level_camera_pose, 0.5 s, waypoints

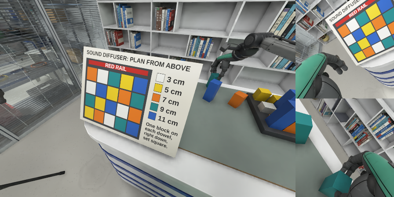R 383 291 532, 1 100 0, -5 0 100, 37, tips 15 20 124, 24 72 125, 6 72 125, -10 40 66, -21 40 59. L -314 138 121, 1 100 0, -20 0 -98, 62, tips 15 -8 124, 24 -86 125, 6 -86 125, -10 -40 66, -21 -39 60. Base. Head 0 22. Camera 391, 0 66 75, 100 0 0
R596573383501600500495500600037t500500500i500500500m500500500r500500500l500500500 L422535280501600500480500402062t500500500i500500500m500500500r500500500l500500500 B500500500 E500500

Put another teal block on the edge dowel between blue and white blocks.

R599560376501600500482501598019t503534489i499481495m500482493r500500495l501501496
